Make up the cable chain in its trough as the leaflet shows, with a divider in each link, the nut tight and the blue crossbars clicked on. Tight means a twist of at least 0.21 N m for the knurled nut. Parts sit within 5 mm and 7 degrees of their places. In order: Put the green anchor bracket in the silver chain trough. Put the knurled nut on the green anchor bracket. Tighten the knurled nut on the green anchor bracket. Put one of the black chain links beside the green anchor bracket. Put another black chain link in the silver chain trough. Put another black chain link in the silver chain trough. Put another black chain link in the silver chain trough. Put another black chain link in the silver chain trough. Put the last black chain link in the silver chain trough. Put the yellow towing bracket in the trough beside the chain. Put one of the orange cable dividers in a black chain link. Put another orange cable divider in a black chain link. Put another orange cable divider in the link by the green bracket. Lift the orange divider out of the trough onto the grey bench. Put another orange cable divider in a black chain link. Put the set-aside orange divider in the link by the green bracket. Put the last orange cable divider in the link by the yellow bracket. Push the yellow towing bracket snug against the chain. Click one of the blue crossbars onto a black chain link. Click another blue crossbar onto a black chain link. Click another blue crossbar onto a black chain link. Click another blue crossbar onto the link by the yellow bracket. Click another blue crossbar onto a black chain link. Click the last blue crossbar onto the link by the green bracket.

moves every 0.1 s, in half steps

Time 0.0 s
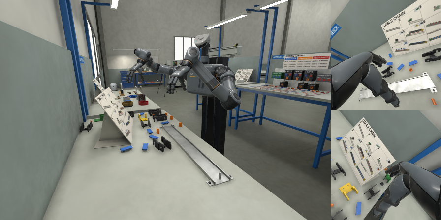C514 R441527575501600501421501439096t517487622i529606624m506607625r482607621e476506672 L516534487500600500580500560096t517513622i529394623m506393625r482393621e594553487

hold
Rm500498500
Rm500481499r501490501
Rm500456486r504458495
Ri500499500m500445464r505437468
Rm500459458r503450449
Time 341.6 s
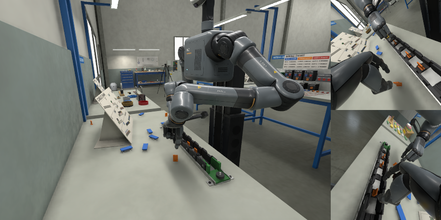C514 R515582468501600501513501401025t516518624i526575625m506544575r487540566e542548570 L508579410498600504531505405012t517474623i525434625m506456575r487460567e600526392

R461496500495502518500e477496513
R433490497490502528500e457494522
R406478496485504539500e445490530
R386462495482502551500e434482535
R375440493477496562500e423474540
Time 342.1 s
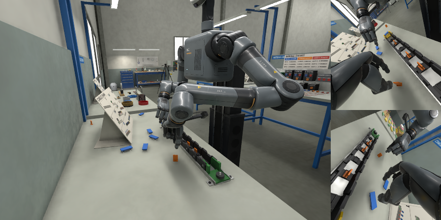C514 R490576467465593489512493401025t516518624i526575625m506544575r487540566e530546577 L508579410498600504531505405012t517474623i525434625m506456575r487460567e601526392

R371414491473490571500e415464543
R377386487471482578500e411452543
R398364482471472582500e408440543
R427352482473464586500e412428541
R459350482480456584500e419420538
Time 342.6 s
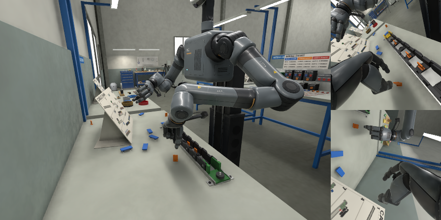C514 R460539461420540455545488411025t516518624i526575625m506544575r487540566e505531588 L508579410498600504531505405012t517474623i525434625m506456575r487460567e601527392

R492360484488450583500e430414533
R519382489495446578500e441412530
R535410495503446573500
R541434504510448565500
R539458512515454555500e475424517
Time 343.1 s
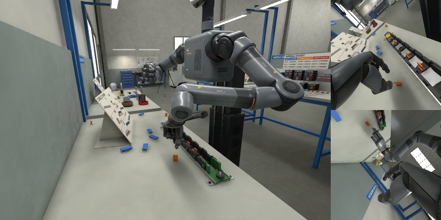C514 R465512458439494421575527440025t516518624i526575625m506544575r487540566e489506596 L508579410498600504531505405012t517474623i525434625m506456575r487460567e601527391

R535476515517462546500
R526492516517470536500
R516498513515478526500
R508500509510486515500
R503500505504494507500
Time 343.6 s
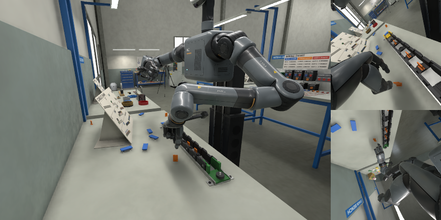C514 R472508461464491407575556466025t516518624i526575625m506544575r487540566e487493599 L508579410498600504531505405012t517474623i525434625m506456575r487460567e601526392

hold
hold
hold
R501508502502500499500e503506501
R507538514512496497500e506498505
R516586538530490491500e510486510
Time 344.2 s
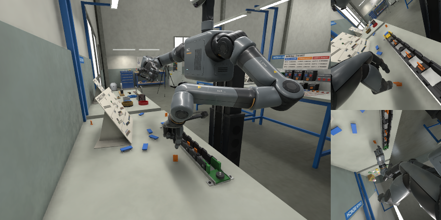C514 R473512463466495406576558470025t516518624i526575625m506544575r487540566e487492599 L508579410498600504531505405012t517474623i525434625m506456575r487460567e601526392

R524636568550486485500e514476517
R532676611569486480500e521468520
R538696660585488476500e523460520
R546698710601492470500e525452522
R550670749608498470500e527454518
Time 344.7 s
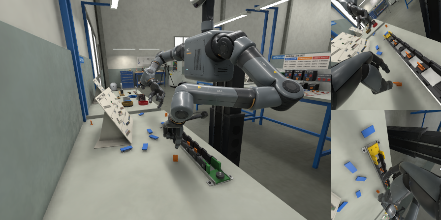C514 R484561500482561423588544515025t516518624i526575625m506544575r487540566e494483605 L508579410498600504531505405012t517474623i525434625m506456575r487460567e601526392

R550628766609502472500e526454516
R549582757602504476500
R543542717587504482500
R534516661564504488500
R520502590539502493500
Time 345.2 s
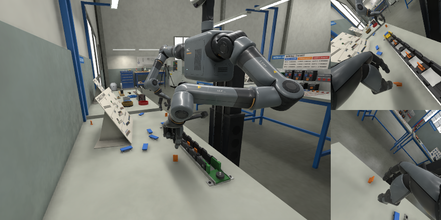C514 R498582564499600492594504533025t516518624i526575625m506544575r487540566e501472609 L508579410498600504531505405012t517474623i525434625m506456575r487460567e600526392

R506498534
R499500506506500498500
R499500498
hold
R502504499t501504500i500496500
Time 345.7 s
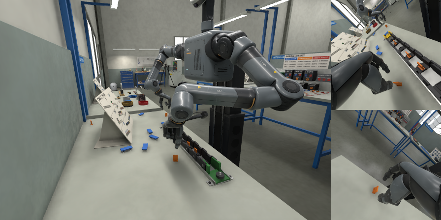C514 R498582568500600500595500533025t516518624i526575625m506544575r487540566e501473609 L508579410498600504531505405012t517474623i525434625m506456575r487460567e601526392

R505524504500504500500t501507499i500495499
R506542505500506500500t501514497i499488497m500500497r500500498
R505544504500504500500t500500499i500499500m500499500r500500501
R501538502t499496501m500500501r500500501
R500526500
